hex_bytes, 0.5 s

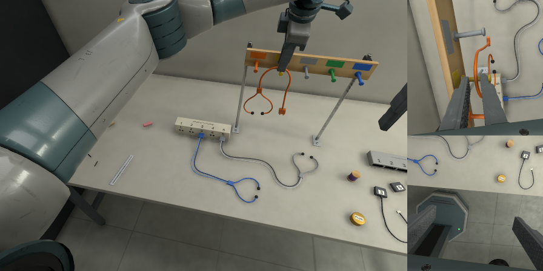R 396 300 256, 0 100 0, 96 0 -27, 128. L 237 392 596, 5 97 25, -21 26 -94, 18. Camera 809, 0 78 63, 100 0 0

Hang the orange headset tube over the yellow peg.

8008008008008008000008007FF7AA800800800DC7
